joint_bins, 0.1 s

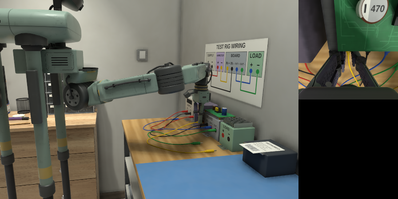R joints 34 102 -89 90 103 -92 54, 763 109 879, -2 -1 -100, 4 -100 1, 11. Torso joints 618. Base. Camera 343 -918 1194, 16 97 -19, 99 -16 0

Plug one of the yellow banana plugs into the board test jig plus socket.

128 128 128 128 128 128 128 0 128 128 128 128
